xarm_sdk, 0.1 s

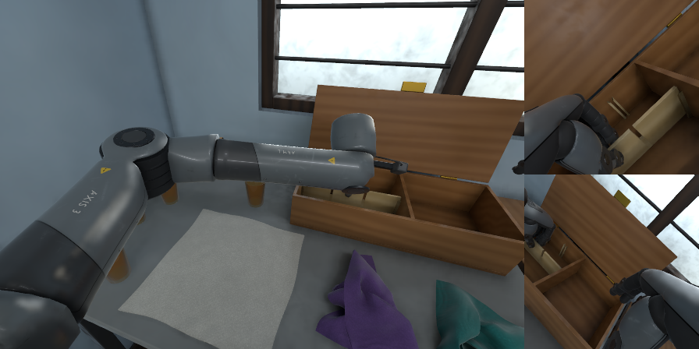R 529 -320 227, -1 0 -100, 99 17 -1, 96, tips 17 -13 122, 29 106 123, 6 107 125, -18 107 121. L 649 -48 72, 4 0 -100, -99 16 -4, 0, tips 17 -38 123, 24 -55 125, 6 -53 124, -13 -51 121. Base. Head 17 34. Camera 135 26 440, 79 24 -56, 30 -96 0
right.set_servo_cartesian([529.1, -320.0, 227.0, -179.5, -0.2, 99.8])
right.set_gripper_position(850)
right.move_thumb(16.8, -12.7, 121.9)
right.move_index(29.1, 106.0, 123.5)
right.move_middle(5.6, 107.0, 124.6)
right.move_ring(-18.0, 106.8, 121.1)
left.set_servo_cartesian([649.2, -48.4, 72.1, -177.8, 0.4, -99.0])
left.set_gripper_position(0)
left.move_thumb(17.5, -38.4, 123.0)
left.move_index(24.2, -54.6, 125.0)
left.move_middle(5.6, -53.2, 124.4)
left.move_ring(-12.9, -51.1, 120.8)
base.move(0.0, 0.0, 0.0)
head.move(17.2, 34.4)

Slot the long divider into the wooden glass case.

right.set_servo_cartesian([528.8, -320.0, 227.2, -179.5, -0.2, 99.8])
left.set_servo_cartesian([648.4, -48.8, 65.9, -177.8, 0.4, -99.0])
left.set_gripper_position(2)
left.move_thumb(19.6, -62.9, 112.9)
left.move_index(23.1, -36.5, 116.9)
left.move_middle(5.6, -47.9, 121.9)
left.move_ring(-12.9, -47.8, 119.4)
